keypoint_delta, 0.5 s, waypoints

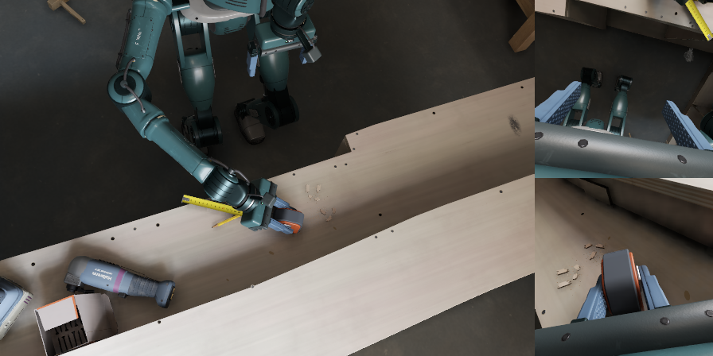R 194 1203 413, 80 57 -18, -21 0 -98, 40. L 135 949 679, 0 100 0, -94 0 -35, 110. Camera 1241, 11 91 39, 99 -12 0

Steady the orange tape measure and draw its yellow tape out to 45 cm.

R499501500505500518496500479
